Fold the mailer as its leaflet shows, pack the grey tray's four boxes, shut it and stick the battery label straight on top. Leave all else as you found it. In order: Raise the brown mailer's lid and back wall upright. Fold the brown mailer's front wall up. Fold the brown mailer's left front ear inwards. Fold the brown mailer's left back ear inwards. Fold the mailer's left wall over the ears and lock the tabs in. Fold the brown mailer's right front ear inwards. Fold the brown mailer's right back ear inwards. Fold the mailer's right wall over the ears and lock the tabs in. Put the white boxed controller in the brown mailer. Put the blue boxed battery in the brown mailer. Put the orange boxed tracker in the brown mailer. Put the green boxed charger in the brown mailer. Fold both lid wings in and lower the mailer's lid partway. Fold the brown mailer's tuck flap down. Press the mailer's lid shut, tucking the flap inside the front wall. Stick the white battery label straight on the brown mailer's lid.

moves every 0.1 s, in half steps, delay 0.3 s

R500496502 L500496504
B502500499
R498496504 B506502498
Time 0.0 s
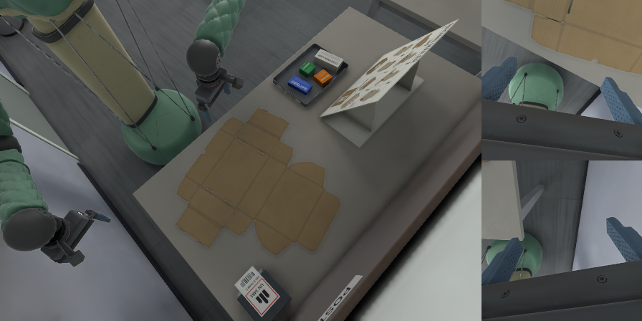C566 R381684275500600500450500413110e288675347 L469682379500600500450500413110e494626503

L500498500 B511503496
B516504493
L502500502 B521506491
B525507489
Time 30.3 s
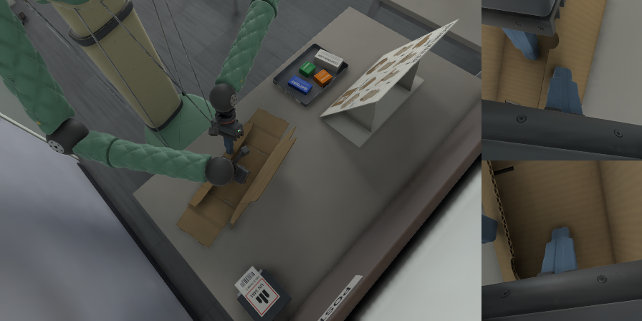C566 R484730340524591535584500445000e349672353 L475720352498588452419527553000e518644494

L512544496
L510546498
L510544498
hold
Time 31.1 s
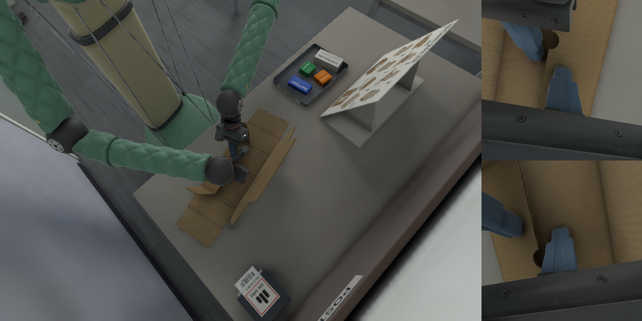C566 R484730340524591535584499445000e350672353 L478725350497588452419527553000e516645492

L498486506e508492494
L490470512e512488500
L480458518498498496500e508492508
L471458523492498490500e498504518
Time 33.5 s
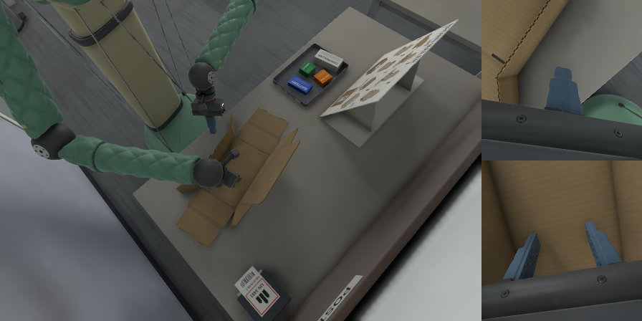C566 R474727334519594529584500445060e341669348 L458718374502587450401510514000e502659519

R498508502 L503502522503474528500
R498512502 L505502522503474526500
R498514502 L510502520503474526500
L512502520503474528500
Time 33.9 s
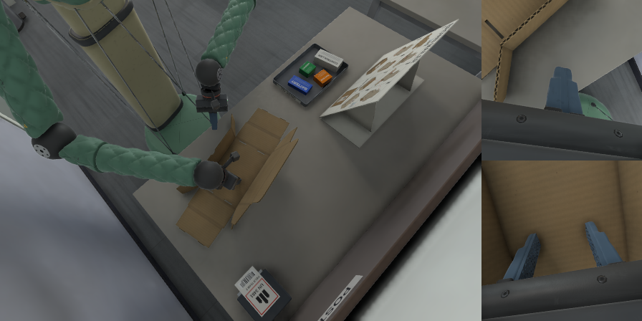C566 R474730333519594529583500445060e341669349 L459719379493588452401489494000e499660525

L512502518503474528500
L512502516503476528500
L512502518505474528500
R498514502 L514500518505474526500
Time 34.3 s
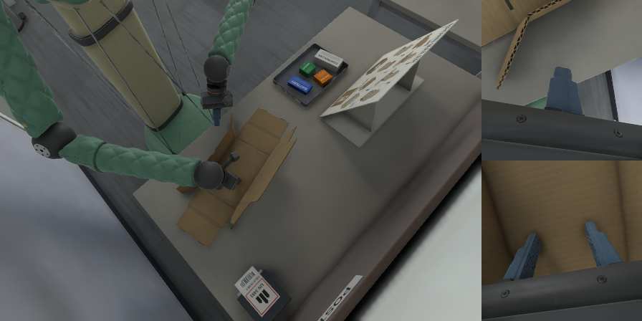C566 R474730333519594529583500445060e342669348 L461720384485587453408470474000e496662532

L514500516503474526500
L514502516503474526500
L514500516503476528500
L514500516503476528500
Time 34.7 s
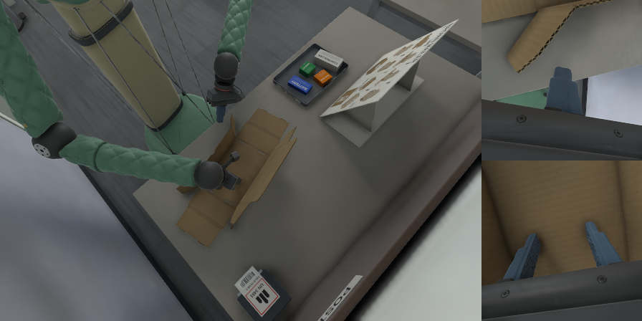C566 R474730333519594529583500445060e342669348 L464720388476584452423453456000e493662538

L514500514503476524500
L510500512504480520500
L506498508502488514500
L504498504500494506500
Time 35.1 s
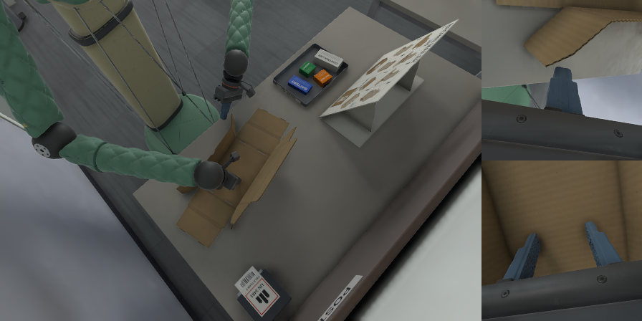C566 R474730333519594529583500445060e342669348 L467721391468580449444440442000e490663544

hold
hold
hold
hold
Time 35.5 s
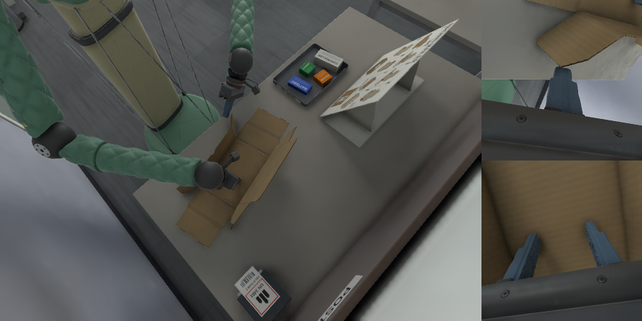C566 R474730333519594529583500445060e342669348 L469721393465577446458436436000e488663547

hold
L498498500
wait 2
L498498500
hold
L502498500
R498516502 L520498500
R498518502 L542496497
L560496487e534484479
Re510506510 L567496478
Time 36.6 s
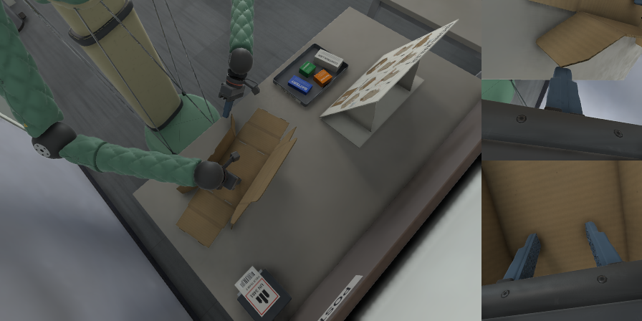C566 R474730333519594529583500445060e342669348 L469721393465577446458436436000e488663547

L561498467
L549500461
L537502455
L529504451
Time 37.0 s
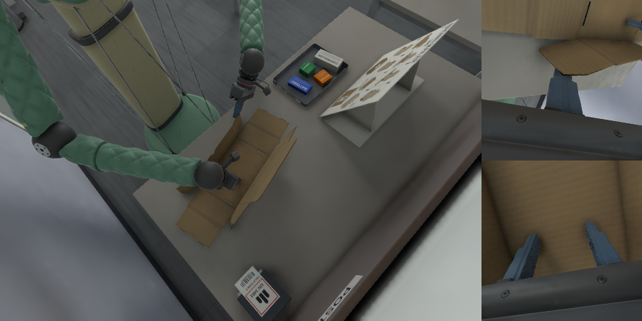C566 R474730333519594529583500445060e342669349 L481721390465577446458436436000e493660544

L517504444
L505506444
L493506446502502500500
L483506448504504502500
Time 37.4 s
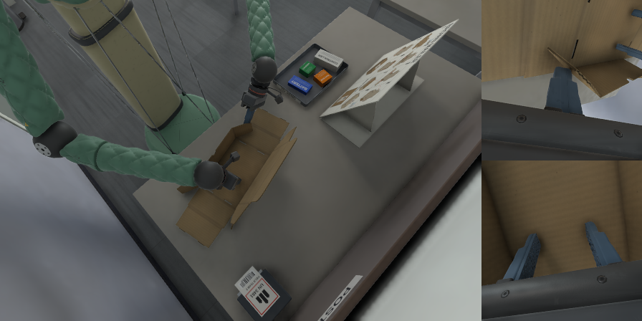C566 R474730333519594529583500445060e342669349 L490722380465577446458436436000e496661534

L475506453508510510500
L467506459514516516500
L459506463518520518500
L453506467518520516500
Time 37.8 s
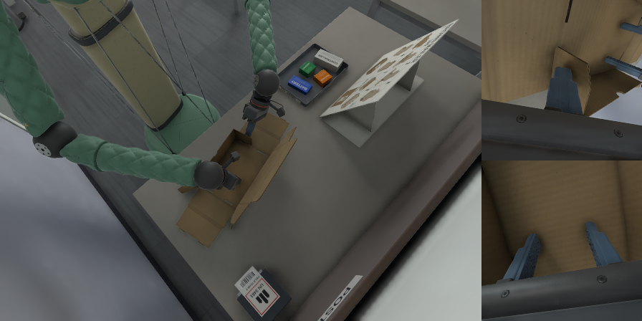C566 R474730333519594529583500445060e342669349 L489724369463577448457436436000e496663521

L454504479514516514500
L464502491510512510500
L474500499508508508500
L484498502506504506500
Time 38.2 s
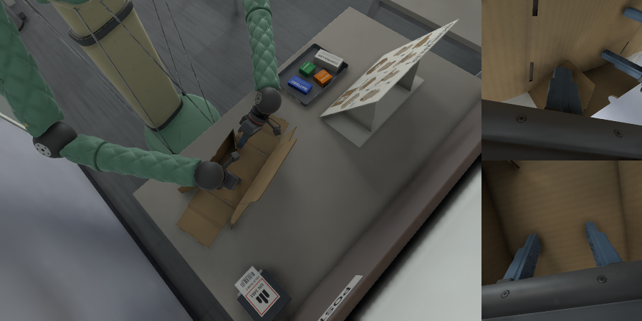C566 R474730333519594529583500445060e342669349 L481725360447577463456438434000e497663504

L492500504502502502500
L500498502
L518498504494494494500
L538498507488488488500
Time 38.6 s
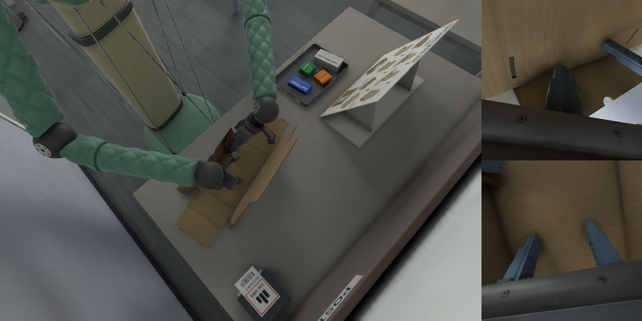C566 R474730333519594529583500445060e342669349 L475726359440575472456440433000e496663498

L548500521484482484500
L549498531482480482500
L541500539482480482500e500500574
L533498539482480482500
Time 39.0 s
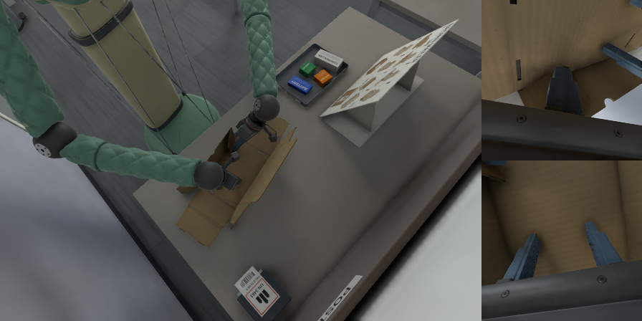C566 R474730333519594529583500445060e342669349 L479726359445576466456439434000e496663502

L527498547488486488500
L521494544494494496500
L531478525
L542458497500500500500
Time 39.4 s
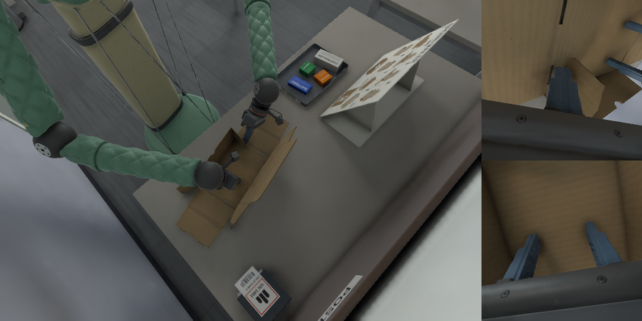C566 R474730333519594529583500445060e342669349 L488726367462577449457437436000e496663519

L558438481
L567430476
L575436472
L581448468
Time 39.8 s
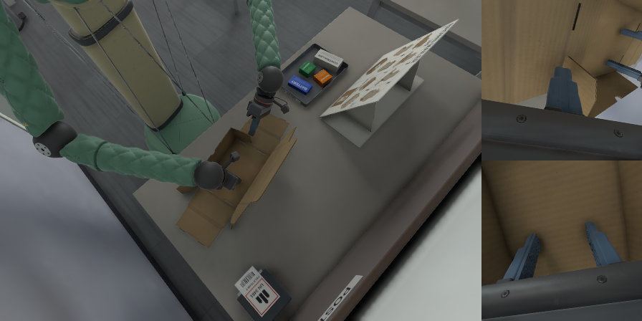C566 R474730333519594529583500445060e342669349 L495722372465577446458436436000e499661525

L589464460
L589486456
L581514460
L563534469e509490440
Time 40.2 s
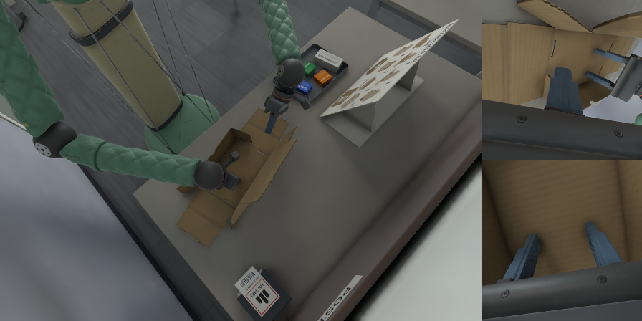C566 R474730333519594529583500445060e342669349 L512709366465577446458436436000e507655519

L534552485e497500456
L504558500e487512478
L476534517
L457502531
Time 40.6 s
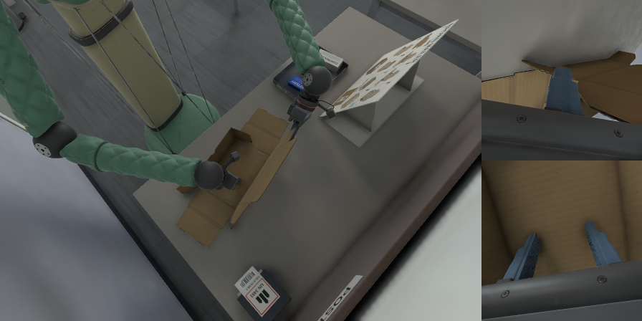C566 R474730333519594529583500445060e342669349 L530711357464577447458436436000e511652506

L445496539
L441504541
L437512531
L438514519
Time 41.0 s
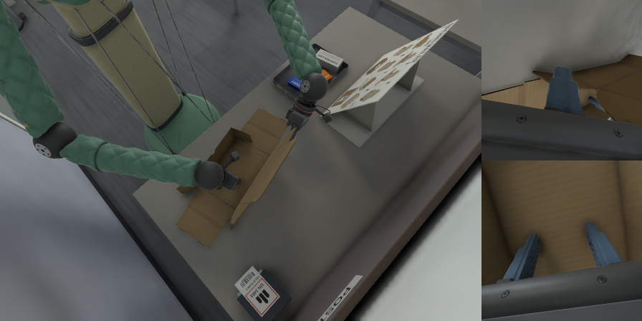C566 R474730333519594529583500445060e342670349 L526718360465577446458436436000e508654509

L436514501
L438512489
L441512475
L447510465500498498500
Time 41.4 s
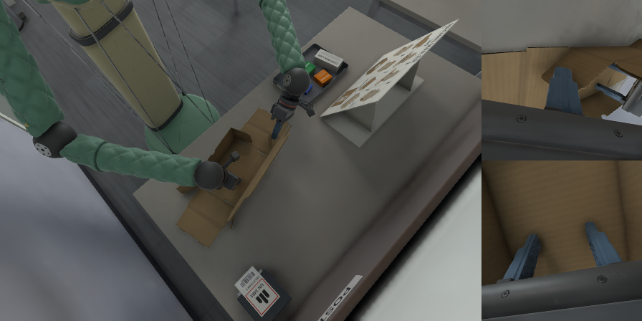C566 R474730333519594529583500445060e342670349 L513720367465577446458436436000e504658517

L459510457496492490500
L471508453490482480500
L479508450489478476500
L483506442489478474500e455526465
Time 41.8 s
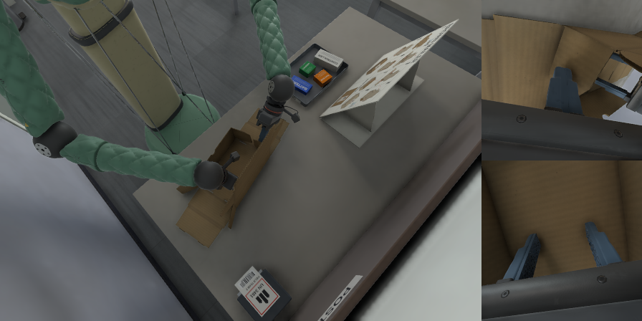C566 R474730333519594529583500445060e342670349 L501723362466577446458436436000e499662514

L495502450491482478500
L505502462492488484500
L509502476494492490500
L508500486496494494500
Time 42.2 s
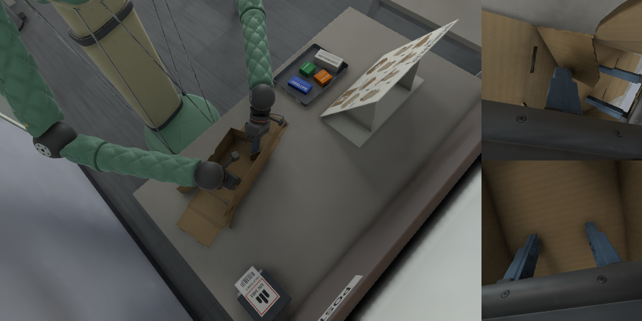C566 R474730333519594529583500445060e342669349 L496725351487577437457439434000e490667509

hold
L500498502500500500500
L494498520504506506500
L491498540506512514500
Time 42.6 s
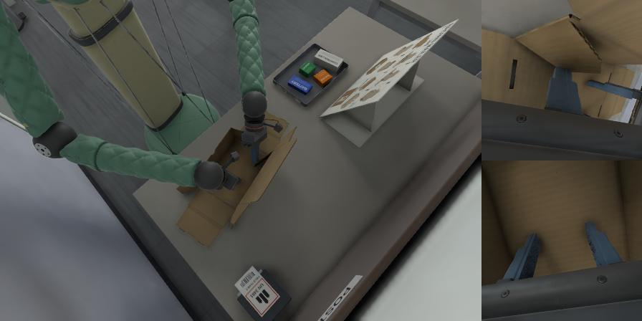C566 R474730333519594529583500445060e342669349 L497726344498575434456440434000e485670505

L499498552508516520500
L509498558509520524500
L517498554511522524500
L523498551511522524500
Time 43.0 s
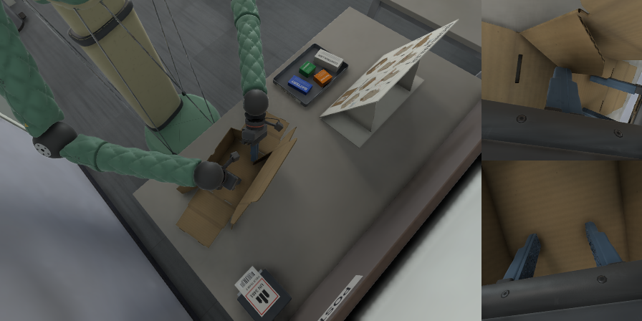C566 R474730333519594529583500445060e342669349 L496726348491576436456439434000e488668508

L531496543508514516500
L533496537
L523498525500502502500
hold
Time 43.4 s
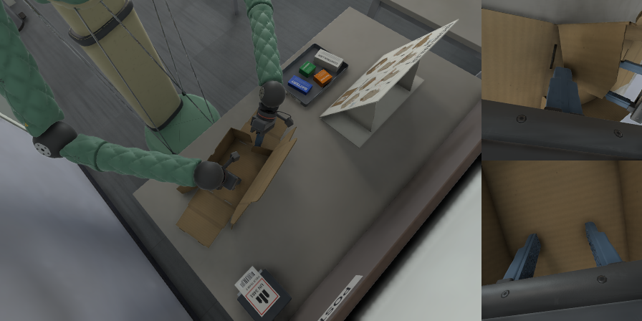C566 R474730333519594529583500445060e342669349 L499727360469577445457437435000e499662513

hold
hold
L506494520508500494500
L511488542518500488500
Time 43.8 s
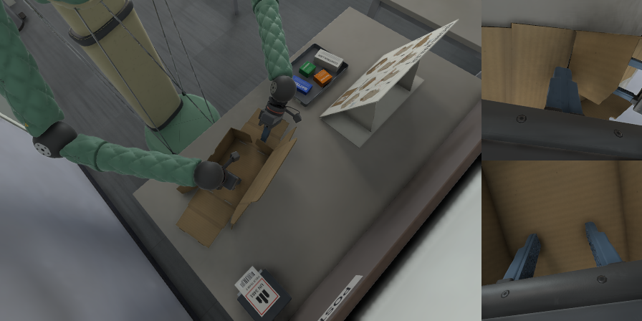C566 R474730333519594529583500445060e342669349 L504726365465577446458436436000e501660516

L515484556524500485500e536472521
L515482562526500483500
L518482568528500481500
L520484568530500481500
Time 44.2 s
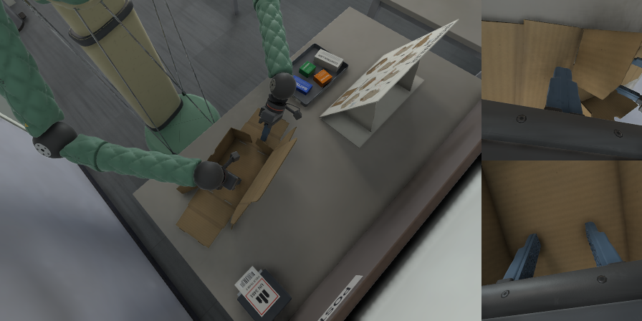C566 R474730333519594529584500445060e342669349 L506725369468582451455442432000e503658518

L520492566530500483500
L525498563528500483500
L529508561530500481500
L529518555528500481500
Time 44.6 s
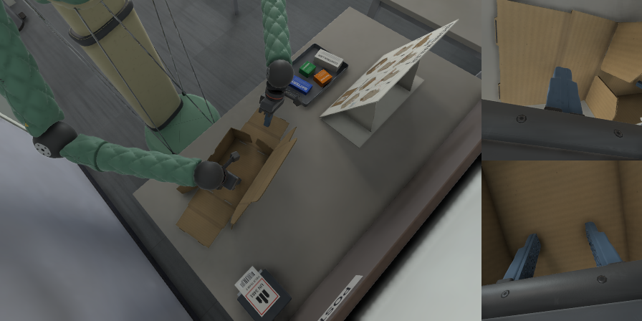C566 R474730333519594529584500445060e342669349 L509722383481593470449464422000e511652524

L527526547524500485500
L521528534518500488500e510492486
L510530518510502494500
L504530506504500496500
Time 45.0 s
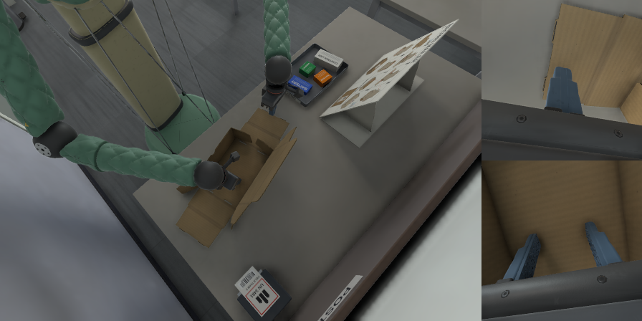C566 R474730333519594529584500445060e342669349 L515724396494599491446489417000e514648526

L496520498
L492504492500500500500
L490500490
L490498490
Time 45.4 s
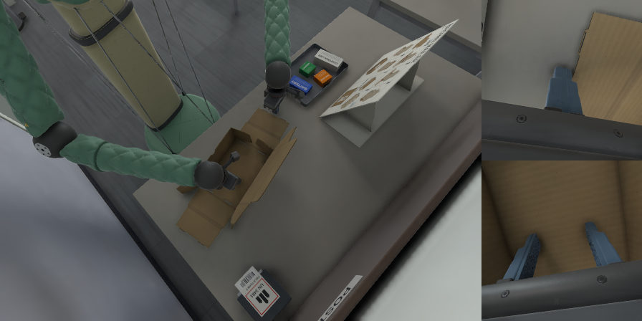C566 R474730333519594529584500445060e342669349 L519731401500600499445500416000e515647524

L492498492
hold
hold
hold
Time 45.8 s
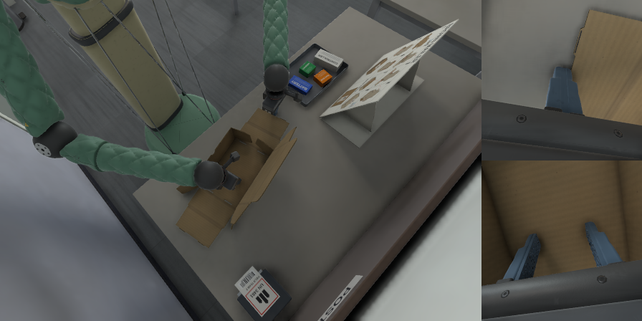C566 R474730333519594529584500445060e342669349 L518732400500600500445500416000e514648522

L494496494
L494490494494500504500
L494482494488500508500
L494478494484500512500
L492474492480500514500
L490472492476500515500
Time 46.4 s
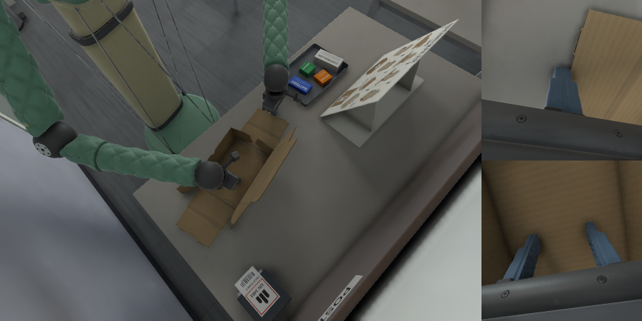C566 R474730333519594529583500445060e342669349 L518731400500600499445499416000e514648523

L490468490474500517500
L486466486472500519500
L484466482470500519500
L481472478472500517500
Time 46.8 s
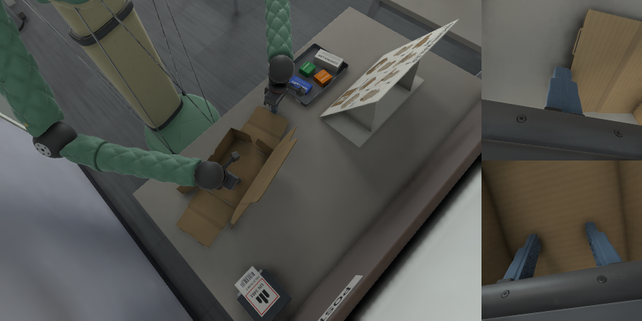C566 R474730333519594528584500445060e342669349 L517726399491599486446483418000e514647530

L479480474472500517500
L479486472472500519500e484512510
L481492474472500519500e484514506
L483500474472500517500
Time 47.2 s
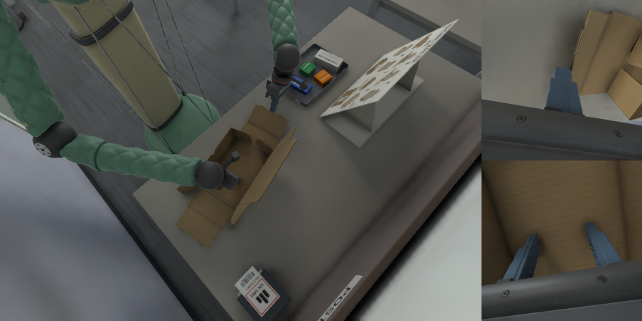C566 R474730333519594528584500445060e342669349 L515720396478592466450460423000e512648537

L483512476476500513500
L483524476484500510500
L483536474490500508500
L479540472
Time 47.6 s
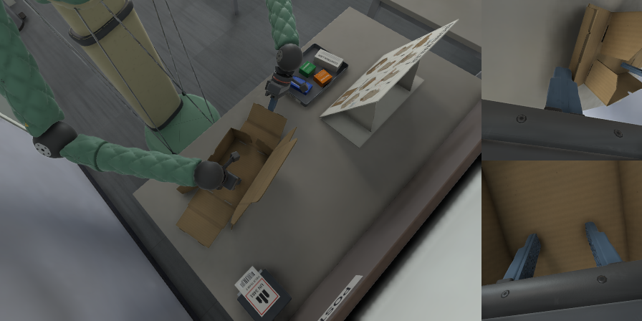C566 R474730333519594529584500445060e342670349 L511719390466579449457438434000e508651540

R498498498 L498502498500500500510
L502500502500500500505
hold
R498500504
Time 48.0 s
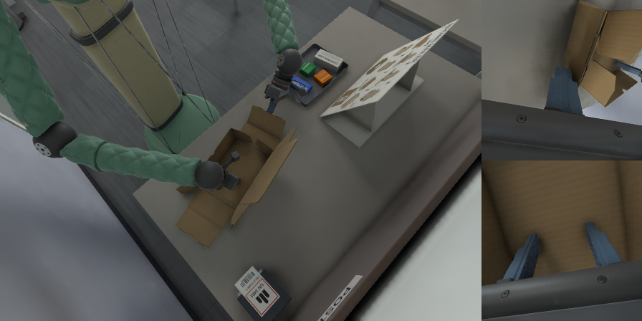C566 R474730333519594528583500445060e342669349 L510722388463574443460432439000e505653539

hold
L496496500498500500500
R498504502 L498494494490500506500
R498508502 L498496492484500512500
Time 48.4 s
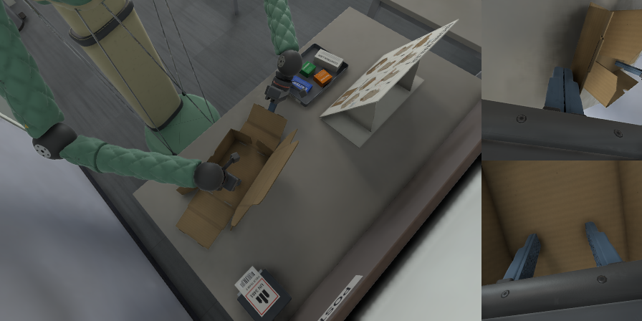C566 R474730332519594528584500445060e341669349 L510722388463574443460432438000e505653540

R498512502 L496500492480500514500
R498514502 L494506492484500510500
L494516490
L490526488506500496500
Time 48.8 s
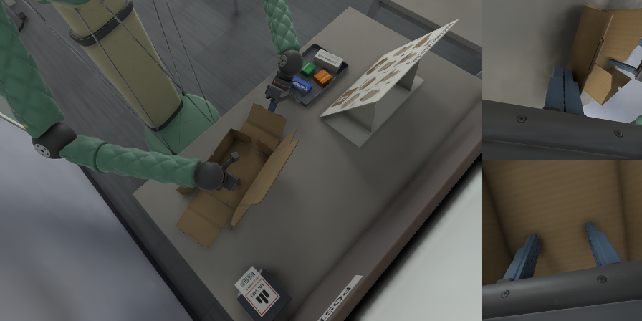C566 R474730333519594528584500445060e341669349 L510722387460568439463427443000e503655540

L488528488516500490500
R498514502 L490520488518500488500
L492502490
L492488492502500498515
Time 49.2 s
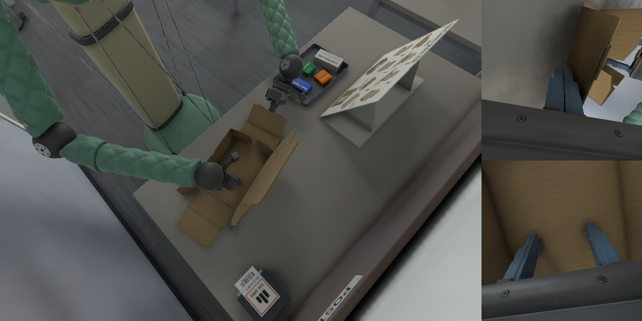C566 R474730333519594528584500445060e342669349 L509725385458563435465423447000e500658538

L494480496496500502500
L496478496490500506530
L494480494486500510500
L490480490486500510516
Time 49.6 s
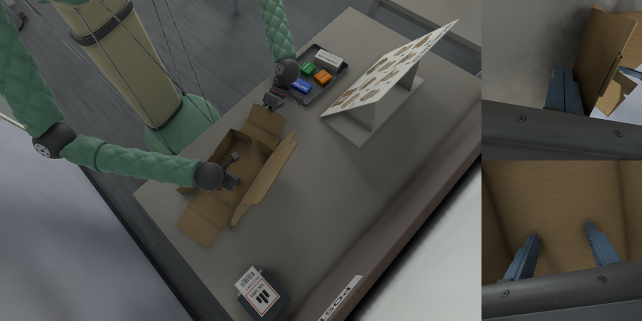C566 R474730333519594529584500445060e342669349 L507727383461570441461429441005e502657535

L488478484488500508500
L485480478488500506500
L481484472
L479490470498500502500
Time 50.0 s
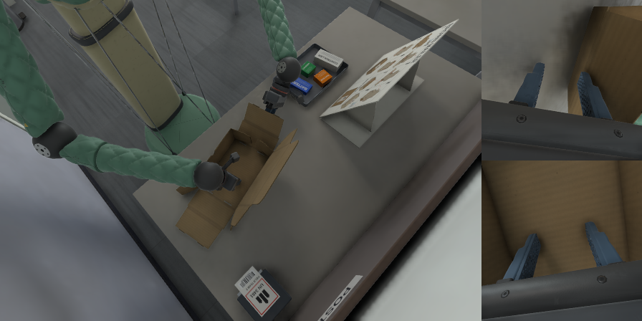C566 R474730333519594529584500445060e342669349 L506723382457563435466422448050e499658536

L479492472e505502470
L479488472502500500503
L479474472
L479466472
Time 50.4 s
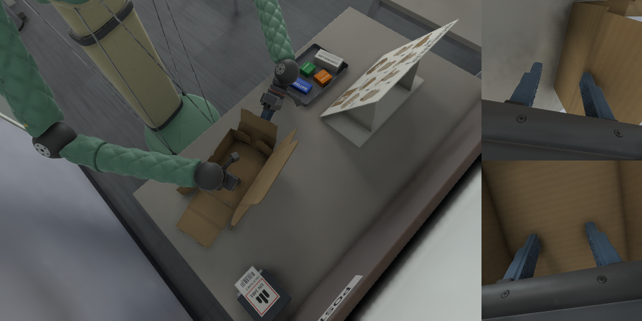C566 R474730333519594529584500445060e342669349 L503719376455557431468418452050e497660533

L477460469502500496500
L473470463508500494505
L469478455514500492500
L469486455518500488513
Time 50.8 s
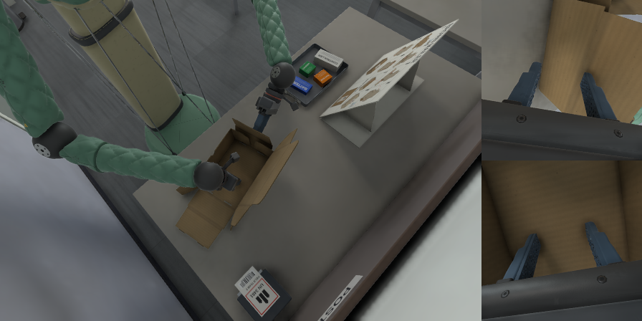C566 R474730333519594529584500445060e342669349 L499715370455558432468418452053e499660529

L475494465524500483500
L483502478528500481500
L490506488526500483500
L496512496524500483497
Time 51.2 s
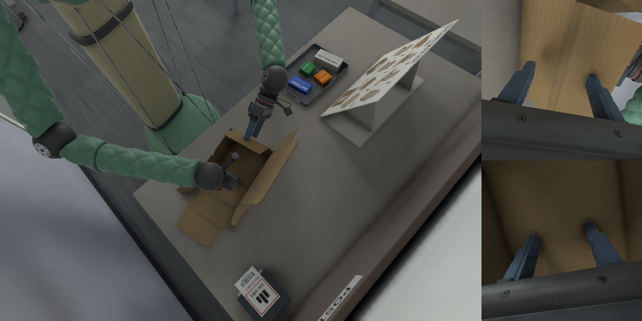C566 R474730333519594529584500445060e342669349 L493710361459567438463426444070e502659520

L498516500522500481500
L498516500519500478493
L498516502514500480500
L498516502512500480500
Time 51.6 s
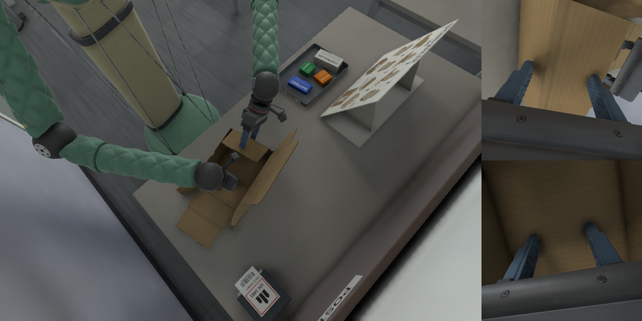C566 R474730333519594529584500445060e342669349 L491712358469582452454443431069e506656510

L498514502510498482500
L498514504510498482490
L500516504510498480500
L498518502510498480500e503496474
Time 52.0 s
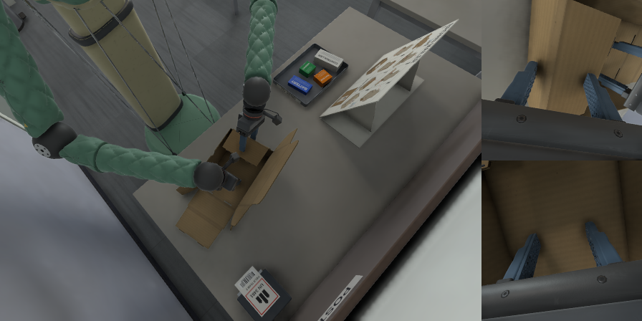C566 R474730333519594529584500445060e342669349 L491715357483591462447459425062e507655504

L500522504508498482500
L500526504510498480490
L502528506513498478486
L502532508513496478500
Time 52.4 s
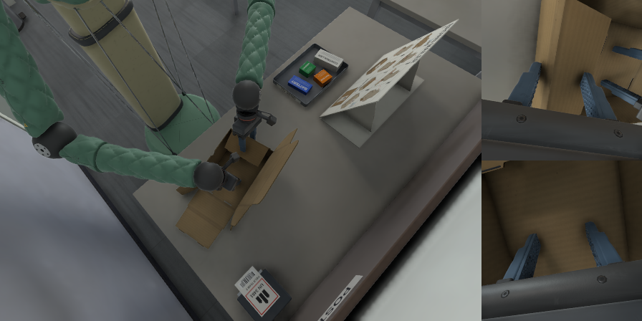C566 R474730333519594529584500445060e342669349 L491716358497595469444472422052e507655500

L504536510513496478500
L506540512515496476500
L506544512515496476500
L506548512515496476490
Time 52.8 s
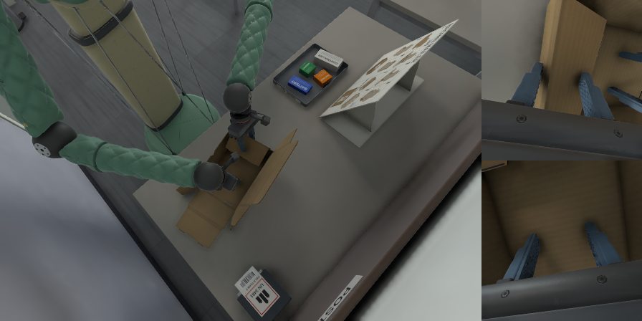C566 R474730333519594529584500445060e342669349 L491717358510596473443483420047e507655497

L506550512517496476500
L508554512519496474505
L510560516519498466500
L512564518519498466490
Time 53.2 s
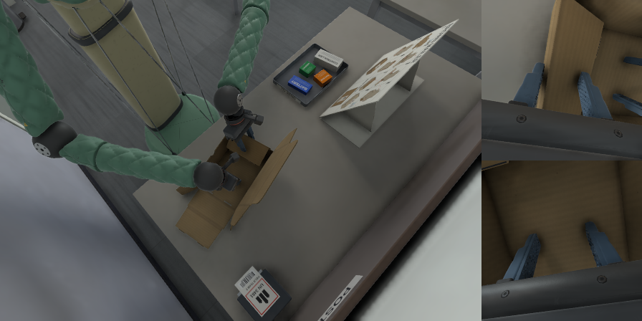C566 R474730333519594529584500445060e343669349 L491717359523594476443493418044e506655494

R500500500 L500500500500500500500
L500500498500500508500
L502506500504502500490
L500506506506502496490
